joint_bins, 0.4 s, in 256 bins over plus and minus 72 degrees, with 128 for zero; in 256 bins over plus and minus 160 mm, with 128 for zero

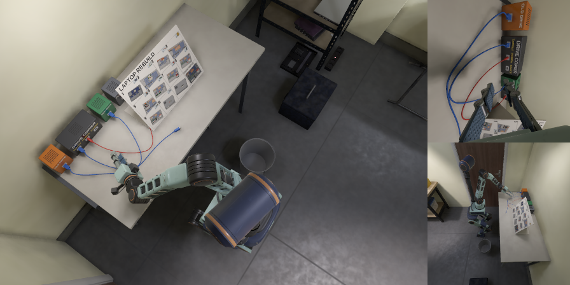R joints -33 14 6 126 89 -50 17, 549 139 115, 80 -33 -50, 58 22 79, 28. Torso joints 234. Base. Camera -42 269 1501, 18 -28 -94, -85 -53 0

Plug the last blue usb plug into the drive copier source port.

134 125 128 122 164 119 94 51 128 128 128 128
